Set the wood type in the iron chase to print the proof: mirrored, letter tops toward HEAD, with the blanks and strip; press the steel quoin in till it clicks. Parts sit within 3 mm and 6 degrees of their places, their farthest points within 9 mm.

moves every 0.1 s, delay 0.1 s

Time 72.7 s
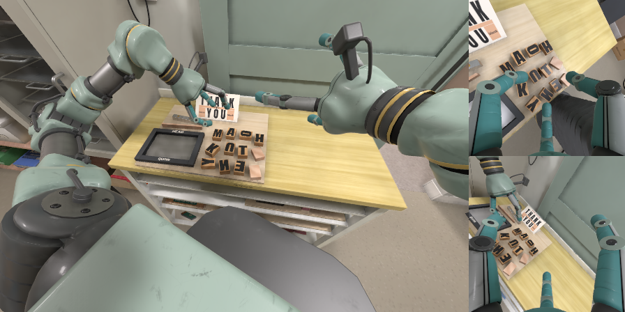C550 R531541326466529589594500535142t500418647i571541647m429541647e618516255 L489585364557582512582446482069t500542646i537479646m464479646e400571333

L548540500485497505500e545518526
L542534497488498505500e542513522
L536527496491499506500e537509518
L527520495494499505500
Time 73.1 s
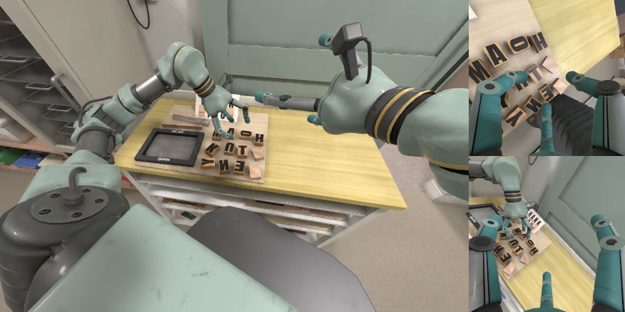C550 R531541326466529589594500535142t500418647i571541647m429541647e618515255 L504598364552586500585448493069t500542646i537479646m464479646e414575340

L519513496
L510507497499500502500
L504502498
hold
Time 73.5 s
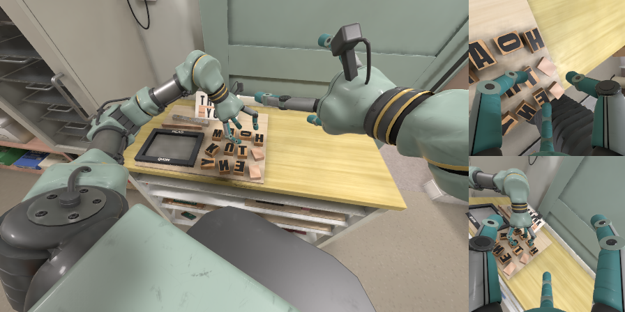C550 R531541326466529589594500535142t500418647i571541647m429541647e618515255 L509602363549587497587451495069t500542646i537479646m464479646e419577342

hold
L501509499
L502520500
L502531500499499500500
L501532500
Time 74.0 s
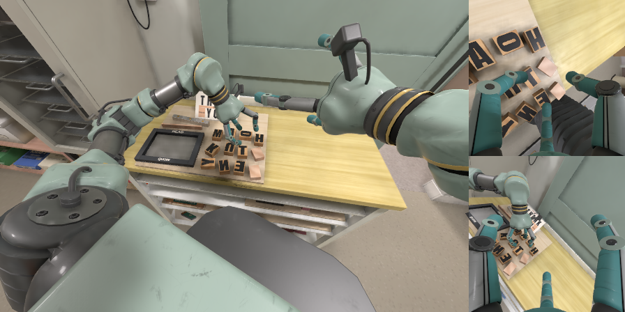C550 R531541326466529589594500535142t500418647i571541647m429541647e618516255 L509606363549587497587451495069t500542646i537479646m464479646e419580342

L500523500
hold
L500502499
hold
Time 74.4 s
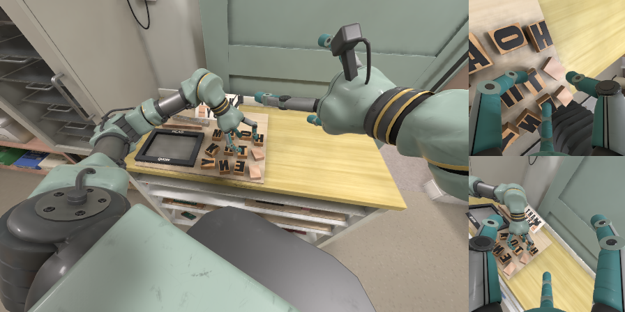C550 R531541326466529589594500535142t500418647i571541647m429541647e618516255 L509614364549587497587451496069t500542646i537479646m464479646e418583340

hold
L505510498t500502500i502499500m498499500
L509522498501501500500
L509530498
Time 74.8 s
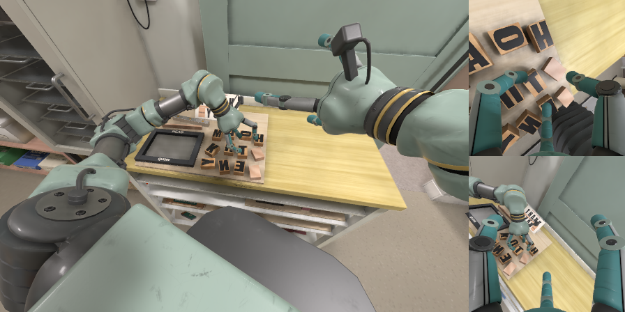C550 R531541326466529589594500535142t500418647i571541647m429541647e618516255 L510617364549587497587451496071t500544646i538478646m462478646e419584340

L506528499
L502519499
L501509498
hold
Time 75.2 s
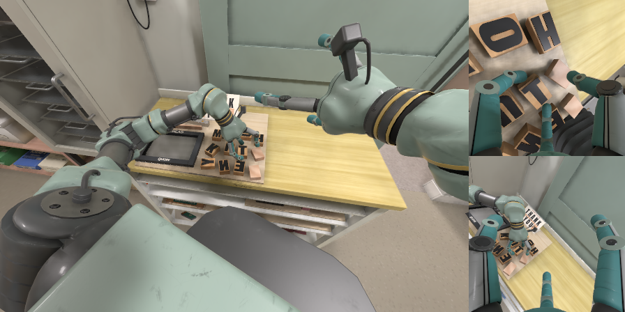C550 R531541326466529589594500535142t500418647i571541647m429541647e618516255 L512624363549587497587451495072t500544646i538478646m462478646e420588338

hold
Lt500495500i496502500m504502500
hold
Lt500495500i496502500m504502500
Lt500496500i496502500m504502500
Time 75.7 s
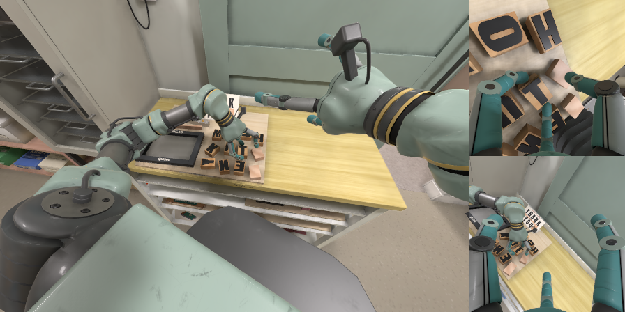C550 R531541326466529589594500535142t500418647i571541647m429541647e618516255 L512625363549587497587451495064t500539646i535480646m465480646e420588338

Lt500493499i491505498m509505498
Lt500484496i480512494m520512494
Lt500479493i472516488m528516488
Lt500506502i499497501m500497501
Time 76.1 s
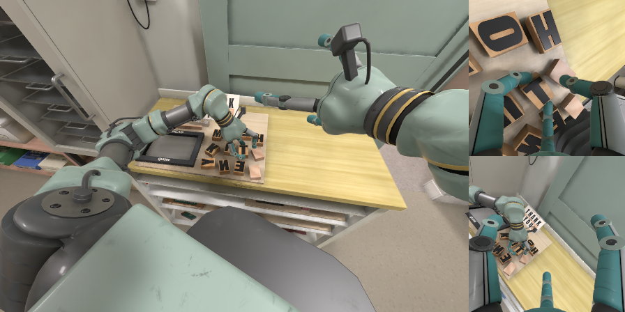C550 R531541326466529589594500535142t500418647i571541647m429541647e618516255 L512625363549587497587451495045t500523643i532488645m468488645e420588338

L500492499i501494502m499494502
L500481499t500514504i500490502m500490502
L494468501i499494500m502494500
L484459503500501500500
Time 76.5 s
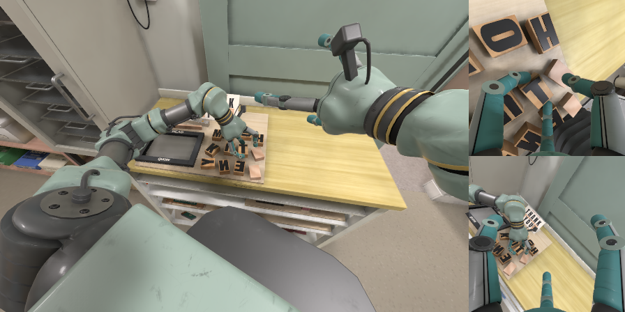C550 R531541326466529589594500535142t500418647i571541647m429541647e618516255 L511620364549587497587451495060t500536647i534480647m467480647e419586339

L468461508i498499499
L451471512500502500500m502500499
L440484515500502500500i497501499m503501499
L434493517500503500500i497502499m503502499
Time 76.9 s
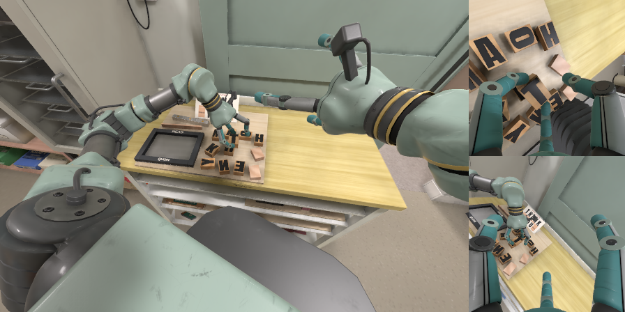C550 R531541326466529589594500535142t500418647i571541647m429541647e618516255 L497610368549587497587451493061t500537647i533479647m467478647e409577337

L433497517500503500500m503503499
L433498518500503500500i496503500
L434501517500503500500m504503500
L436505516m504502500
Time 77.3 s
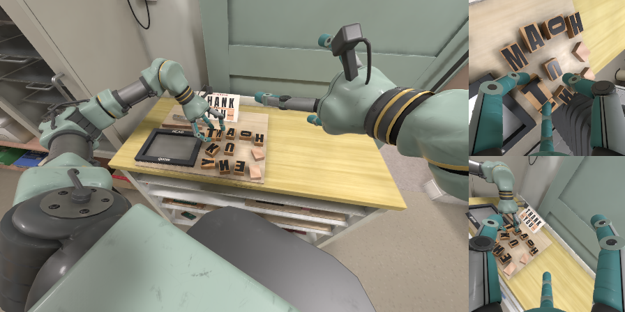C550 R531541326466529589594500535142t500418647i571541647m429541647e618516255 L475610374549587495587451490060t500537647i533481647m467481647e396570330

L444511514500502500500i496502499
L457518510500502501500
L473518506m505502499
L487513502i495501499
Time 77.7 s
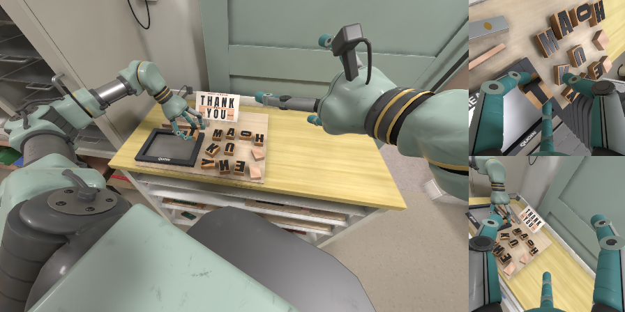C550 R531541326466529589594500535142t500418647i571541647m429541647e618516255 L459615378549587493586451488059t500537647i533482647m467481647e390566325

hold
hold
Lm506501499
hold
L500502498501500499500
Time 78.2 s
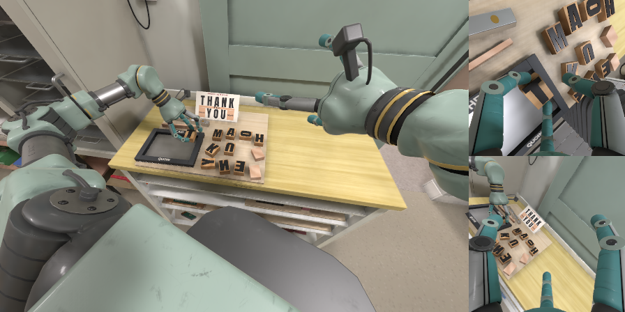C550 R531541326466529589594500535142t500418647i571541647m429541647e618516255 L458616379548587493587451488058t500537647i533482647m467482647e389566325

L499508499503501498500i494501499
L498514498505502497500
L499515497506501497500
L500512496506501498500m507500498
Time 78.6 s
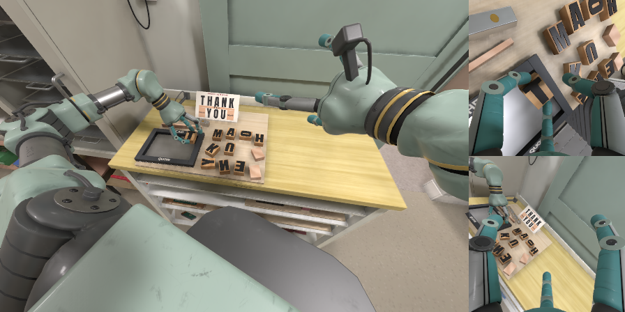C550 R531541326466529589594500535142t500418647i571541647m429541647e618516255 L457621379551586496585450485058t500537647i533482647m467482647e388566323

L502507496505500499500
L504503497
L504501498i493501499
hold
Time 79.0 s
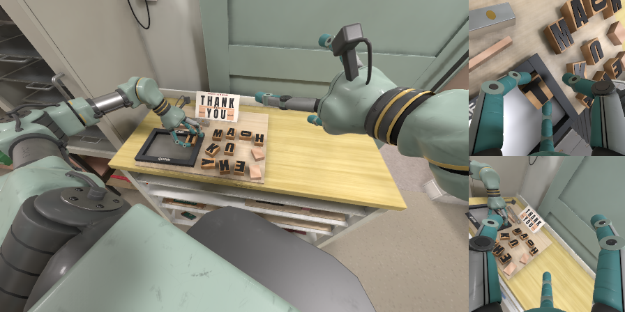C550 R531541326466529589594500535142t500418647i571541647m429541647e618516255 L458623378551586500585449483058t500537647i533482647m468481646e386566321

L502499499m507501499
hold
Li493501498
hold
Li493501498
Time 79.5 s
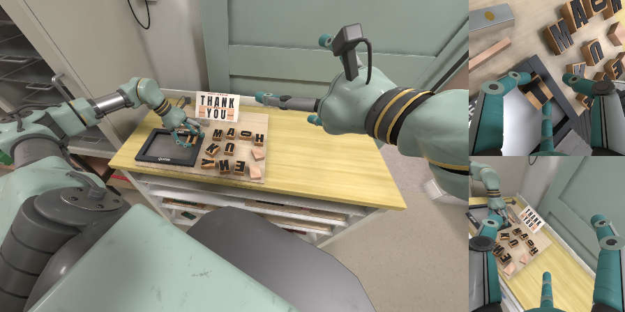C550 R531541326466529589594500535142t500418647i571541647m429541647e618516255 L459623378551586500585449483059t500537647i532481647m467481646e387566322

Lm508502499
Lt500509500i501496499m500497499
Lt500510500i504495500m497495500
Li504495500m495495500
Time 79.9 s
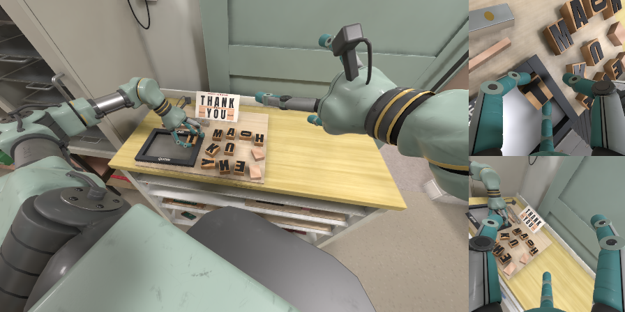C550 R531541326466529589594500535142t500418647i571541647m429541647e618516255 L459623378551586500585449483064t500541647i534479646m467480646e387566322

Li505496500m495496500
Li505497500m495499500
Li505497500
Li504498500
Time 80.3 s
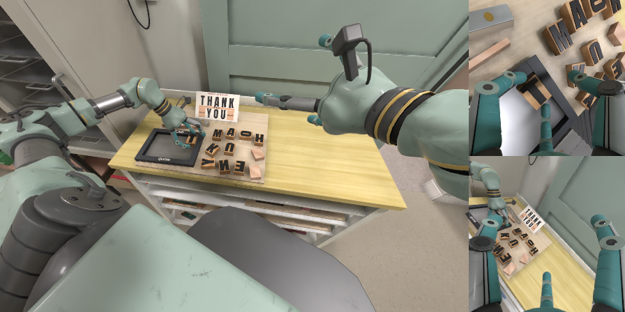C550 R531541326466529589594500535142t500418647i571541647m429541647e618516255 L459623378551586500584449483075t500546647i538476646m461476646e387566322

Li504498501
L500498498
L500497498i503499501
L500492498
L500484499
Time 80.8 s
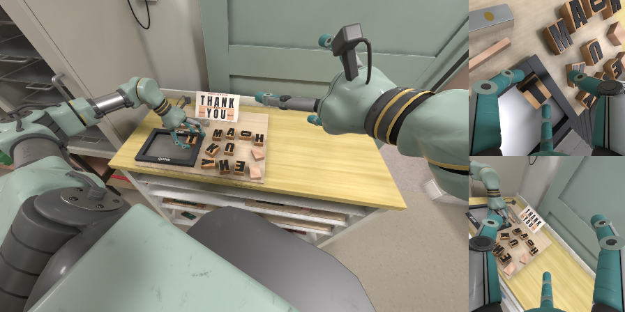C550 R531541326466529589594500535142t500418647i571541647m429541647e618516255 L459623378551586500585450483078t500546647i542475647m460476646e387566322

L507476499i500501500
L519470499499500500500i498501500
L537472500e523518520
L552478501498501500500e535525529
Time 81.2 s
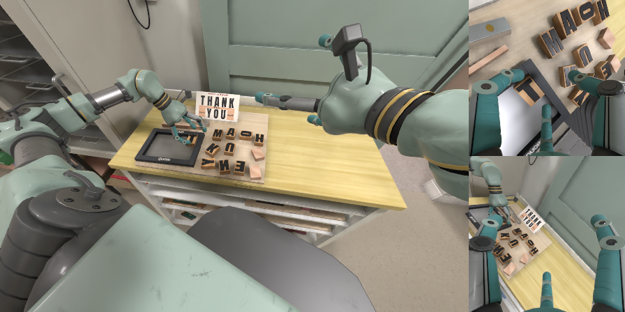C550 R531541326466529589594500535142t500418647i571541647m429541647e618516255 L464614378551586499585449483078t500546647i541476647m460476646e389566324

L563487501498501501500i499501500
L567493502498501501500
L568496501498500501500
L568498501498500500500
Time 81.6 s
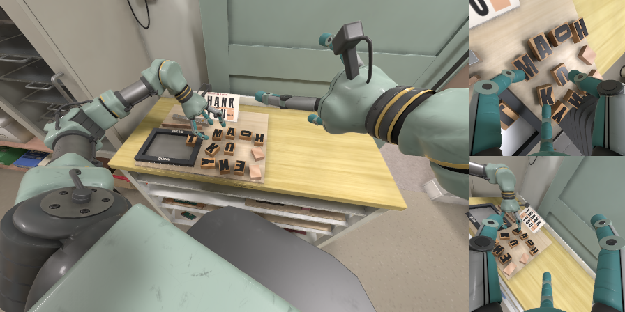C550 R531541326466529589594500535142t500418647i571541647m429541647e618515255 L485611379550586496585450484077t500546647i541477647m460476646e404574335

L568498501498500500500
L568498501498501500500
L567499501498501500500
L566500501498501500500
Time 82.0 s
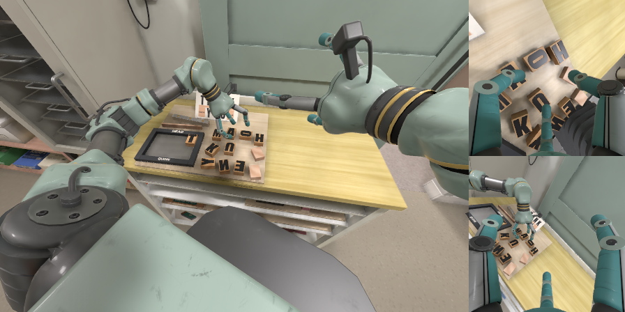C550 R531541326466529589594500535142t500418647i571541647m429541647e618515255 L508611380550586493585449484077t500546647i541477647m460476646e423578344

L559502501498500500500
L550505501
L534505500
L519503499500500500500
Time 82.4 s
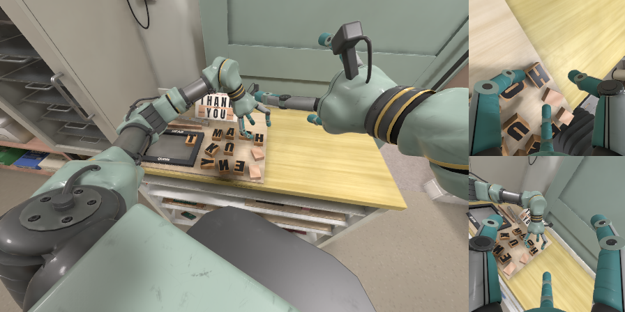C550 R531541326466529589594500535142t500418647i571541647m429541647e617515255 L525613380550586491585449485077t500546647i541477647m460476646e438579348

hold
hold
hold
hold
hold
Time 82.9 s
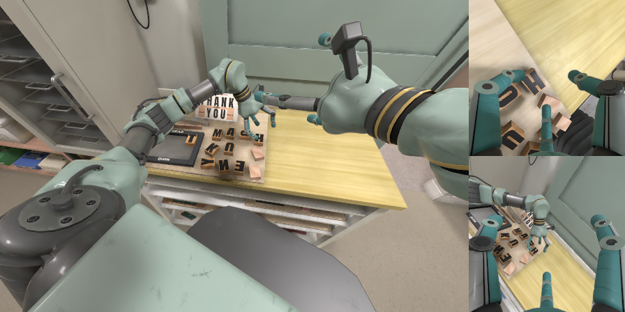C550 R531541326466529589594500535142t500418647i571541647m429541647e618515255 L527613380550586491585449485077t500546647i541477647m460476646e440579348

L504511498m500501500
L508522497t500494499i493504499m507505499
L509530497t500498500i498501500m501502500e511520494
L506527498t500492499i491505498m509505499
L503518498t500501500i501499500m498499500
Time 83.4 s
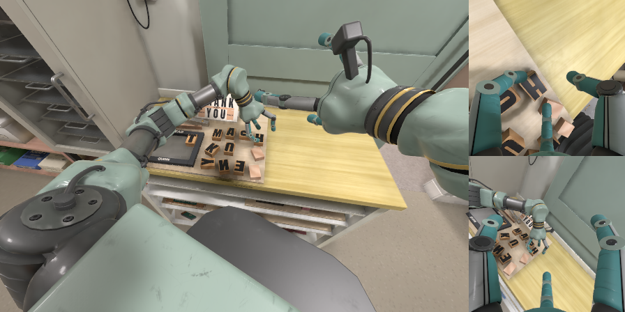C550 R531541326466529589594500535142t500418647i571541647m429541647e618515255 L529620380550586491585449485069t500543646i537479646m463479646e442584347

hold
Li504498501m496498501
Lm498499501
hold
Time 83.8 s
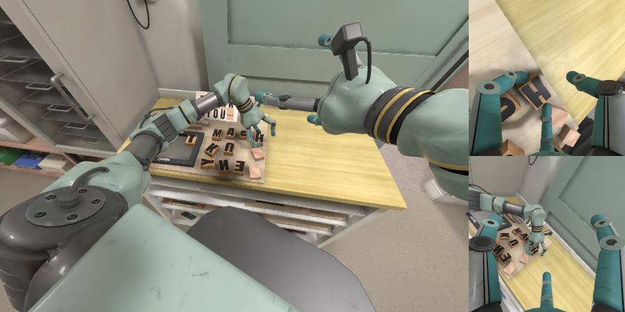C550 R531541326466529589594500535142t500418647i571541647m429541647e618515255 L530624380550586491585449485072t500544646i538478647m462478647e443586346

Lt500496500i496502500m504502500
hold
Lt500496501i496502500m505503500
Lt500496500i496502500m504502500
Lt500493499i491505498m509505498
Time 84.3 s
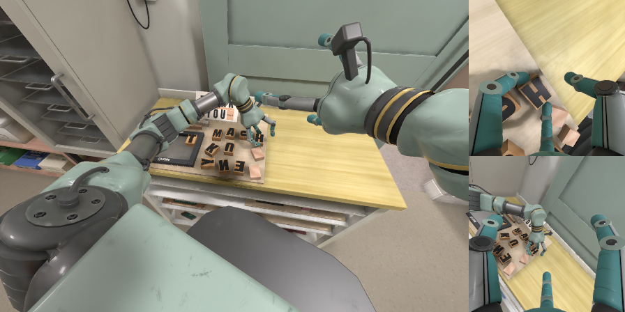C550 R531541326466529589594500535142t500418647i571541647m429541647e617515255 L530624380550586491585449485062t500539647i534480647m466481647e443586346

Lt500485495i480512493m519511493
L500497499t500481494i473515489m527515489
L500487499t500505502i499497501m500497501
L500475499500499500500i501494502m499495502
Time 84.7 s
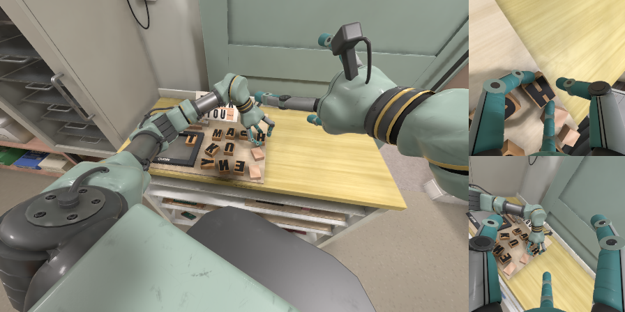C550 R531541326466529589594500535142t500418647i571541647m429541647e617515255 L530624380550586491585449485046t500524643i532489645m468489645e443586346

L498467499500494500500i502493502m499493502
L496468499500487500500i499495500m502494500
L490474499500481500500i498496500
L485480500500477500500
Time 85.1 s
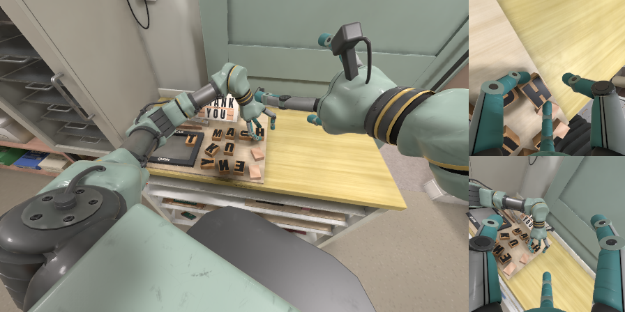C550 R531541326466529589594500535142t500418647i571541647m429541647e617515255 L528614380551586497586449495061t500537647i534480647m467479647e440582347

L480486500500475500500i497499499m503499499
L478490500500474500500i497500499m503501499
L477492500500474500500i497501499m503502499
L476494500500475500500i496502499e482506493
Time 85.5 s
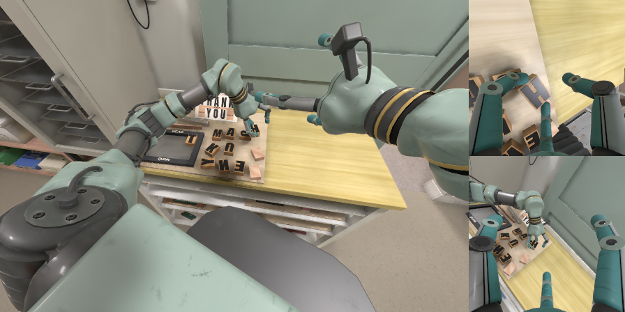C550 R531541326466529589594500535142t500418647i571541647m429541647e618515255 L521610381549586512584449521061t500537647i533478647m467479647e432582345

L476495500500475500500i496503499m504502500
L475497500500475500500m504503500
L475497500500475500500i496503499m504503499
L475498500500475500500
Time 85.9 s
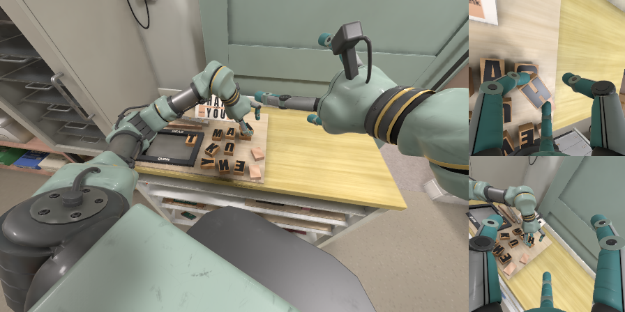C550 R531541326466529589594500535142t500418647i571541647m429541647e618515255 L513609382544586526574449544060t500537647i533481647m467481647e426583343

L475498500500475500500i495502499m505502499e485494496
L475498500500474500500e484491497
L475498500500474500500e485485499
L475498499500474500500i494502499e485482500
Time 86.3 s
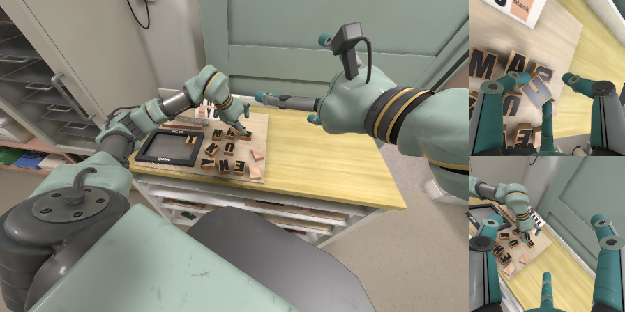C550 R531541326466529589594500535142t500418647i571541647m429541647e618515255 L504609383534586538557449564059t500537647i533481647m467482647e420581342

L475499499500475501500e487480501
L475498499500475501500m505501499e490480502
L475498500500475500500e492479502
L475498499500475500500i494501499m506501499e492479502
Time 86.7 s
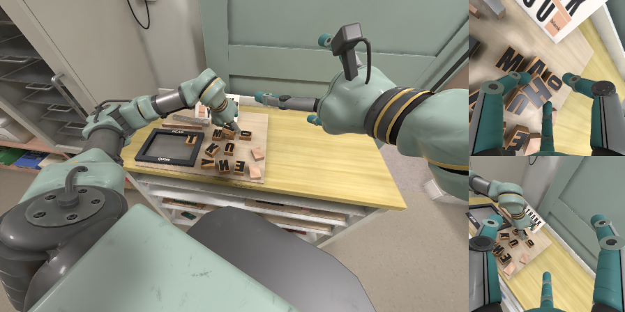C550 R531541326466529589594500535142t500418647i571541647m429541647e618515255 L495609383521586546536449578058t500537647i533482646m467482647e416574342

L474498499500475500500e493478502
L474498499500474500500e495480502
L474498499500474500500e498478503
L474498499500474500500i493501500e498477503
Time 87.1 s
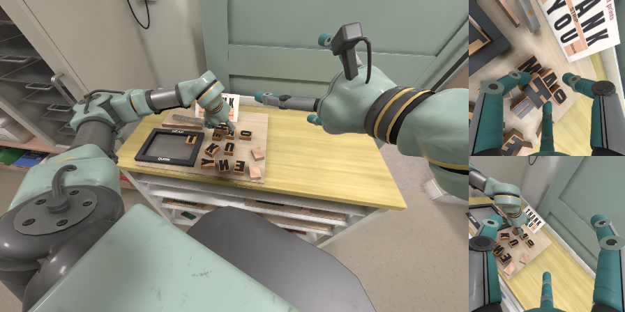C550 R531541326466529589594500535142t500418647i571541647m429541647e618515255 L486609384507586550511449585058t500537647i533482647m467482647e413567342

L474499499500475501500m507501499e498477503
L475498498500475500500i493501499e501478503
L475498498500475500500m507500499e502479503
L474498498500474500500e501483502
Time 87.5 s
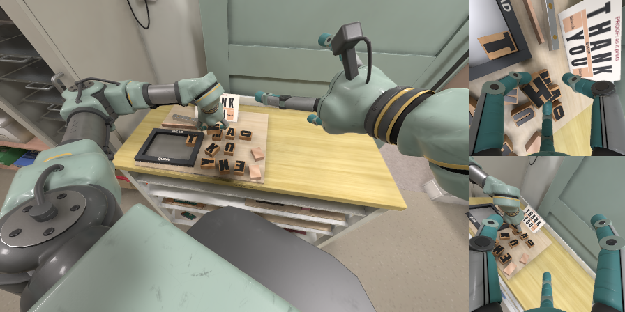C550 R531541326466529589594500535142t500418647i571541647m429541647e618515255 L477609384492586550486449585058t500537647i532482647m467482647e412559343

L474499498500475500500e503485502
L474498498500475500500m508501498e501488501
L475498498500475500500i493501498e503488502
L475498498500474501500e503491502
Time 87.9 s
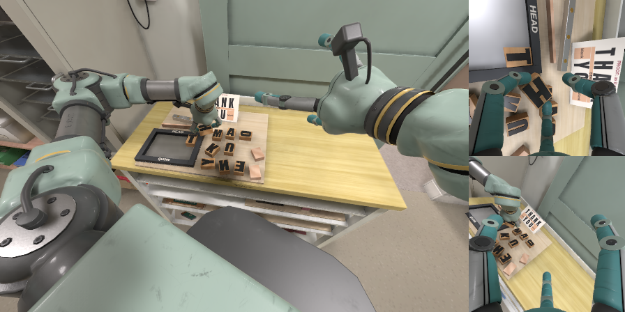C550 R531541326466529589594500535142t500418647i571541647m429541647e618516255 L467609384478586546462449577058t500537647i533482647m468482647e412554343

L475498498500474501500i492501498e502490502
Re501501500 L475498497500475500500e502487501
L475499497500475500500e501484500
L475500497500475500500e501484500
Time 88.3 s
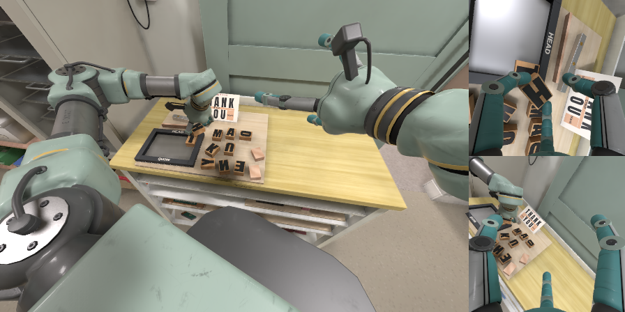C550 R531541326466529589594500535142t500418647i571541647m429541647e618515255 L458609383465586537441449562058t500537647i533482647m468482647e411550343

L475501498500475500500e501486500
L476502497500475500500i491500498m508501498e501487500
L476503497500474500500e501490500
L477505497500474500500
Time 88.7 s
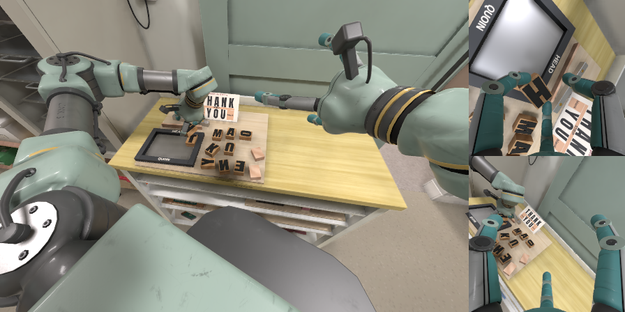C550 R531541326466529589594500535142t500418647i571541647m429541647e618515255 L450610382456586525425449542058t500537647i532481647m467481646e411545342

L478508497500475500500
L481510497500476500500i491501498
L487511497500480500500m509501499
L492511498500483501500
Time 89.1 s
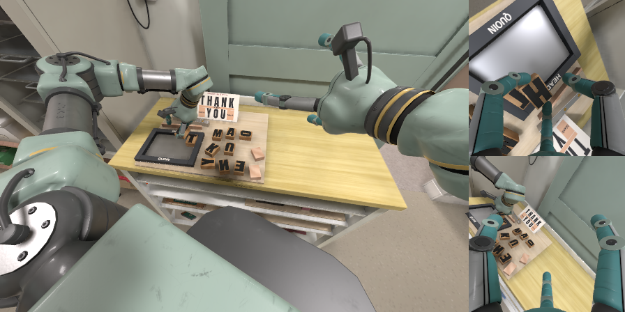C550 R531541326466529589594500535142t500418647i571541647m429541647e618515255 L443614381451586512416450520058t500537647i532481647m467481646e411547342

L497507498500490501500i491502498
Lm510502498
hold
hold
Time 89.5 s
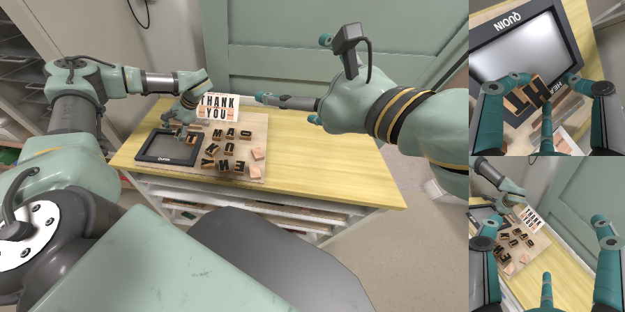C550 R531541326466529589594500535142t500418647i571541647m429541647e618515255 L442616381449586507415449512058t500537647i532481647m467481647e412548343

L499505498502499500500e502501501
L499511497504499501500m510502498e504501502
L499516496506499501500
L500514496507500500500m511502498
L502510496
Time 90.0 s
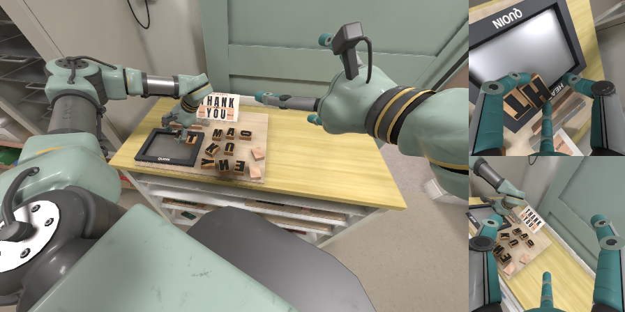C550 R531541326466529589594500535142t500418647i571541647m429541647e618515255 L442620381449585510415448509058t500537647i532481647m467481647e412549343

L504506497503500500500
L505502498
L505500498501500500500
Li490502497m511502497
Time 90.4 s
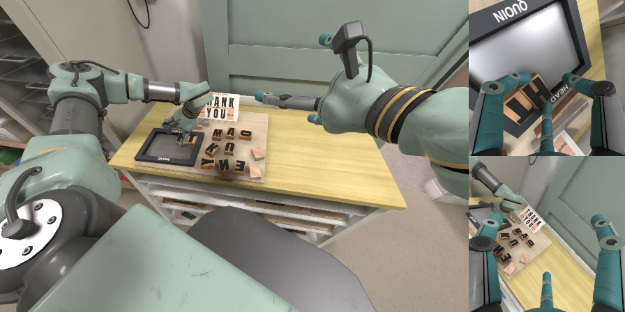C550 R531541326466529589594500535142t500418647i571541647m429541647e618515255 L443623380449585513415447507058t500537647i532482647m468482647e413550343

hold
L501498499
Li490501498
Lm511501497
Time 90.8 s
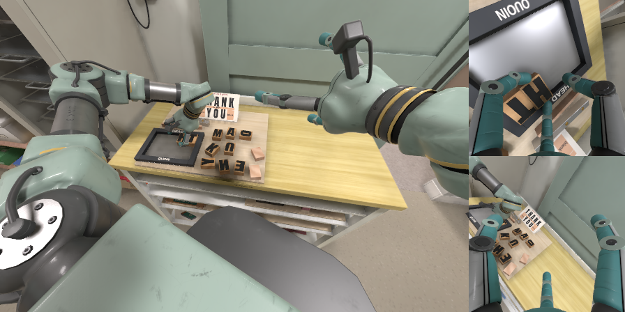C550 R531541326466529589594500535142t500418647i571541647m429541647e618515255 L443623380449585514415448507057t500537647i533483646m468482646e413550343

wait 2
Lt500508500i497496499m503496499
Lt500510500i500494499m499494499
Li501493499m498493499
Li502494500m497494500
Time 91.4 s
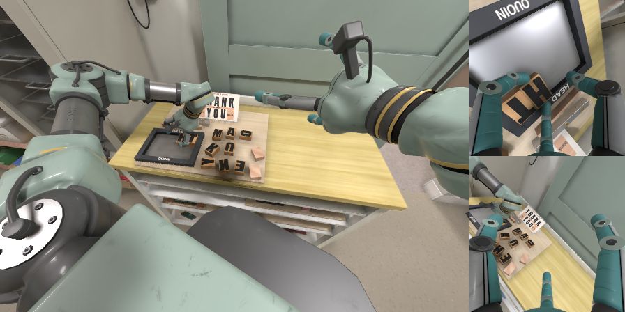C550 R531541326466529589594500535142t500418647i571541647m429541647e618515255 L443623380449585514415448507068t500545647i534478646m466477646e413550343

Li503496500m497496500
Li504499501m495497501
Li505501501m495497501
Li504502501m494497501
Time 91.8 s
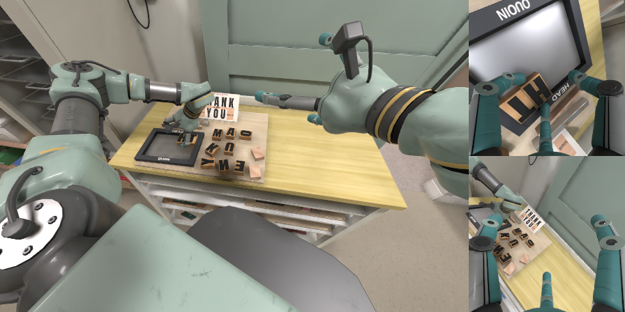C550 R531541326466529589594500535142t500418647i571541647m429541647e618515255 L443622380449585514415448507073t500546647i538475646m465476646e413550344

Lm493497501
Lm492498501
L500498499m490498501
L500497499m490498501
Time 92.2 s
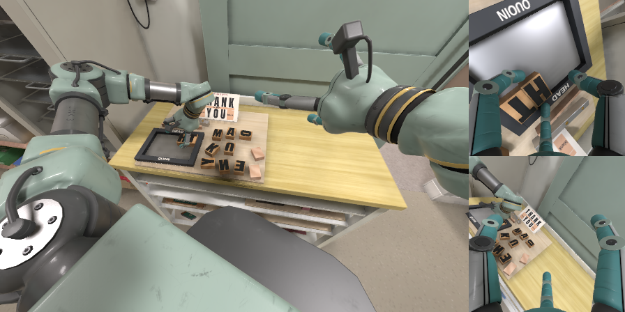C550 R531541326466529589594500535142t500418647i571541647m429541647e618515255 L443622380449585514415448507077t500546647i540476647m461476646e412550344

L500492499m493498500
L500485499
L506477500m501501500
L516471501499501500500m504502500
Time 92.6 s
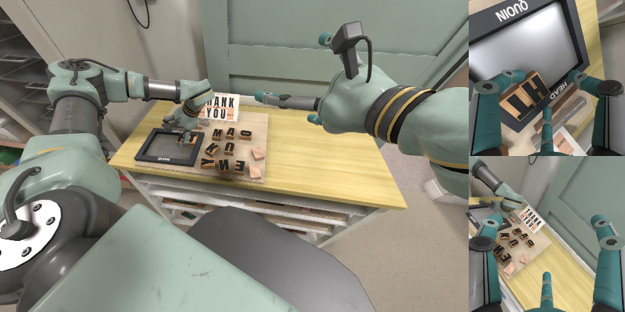C550 R531541326466529589594500535142t500418647i571541647m429541647e618515255 L443619380449585514415448507081t500546647i540476647m454475646e412548343

L532472505498502500500m505502500
L547478508497503500500e544483518
L557487510e557486521
L562493511498503500500
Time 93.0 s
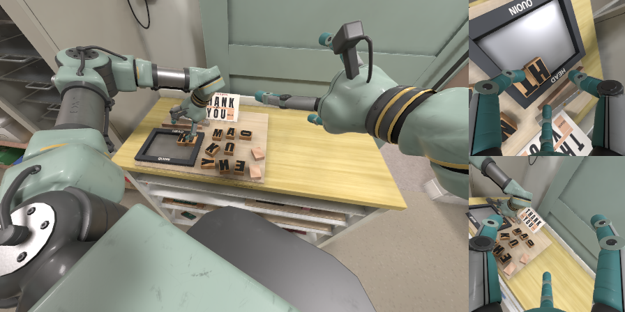C550 R531541326466529589594500535142t500418647i571541647m429541647e618515255 L457612383449585513415448510078t500546647i540476647m459476647e424543348

L563496511498503500500
L563498511497503500500
L563499511497503499500
L561500510498503499500
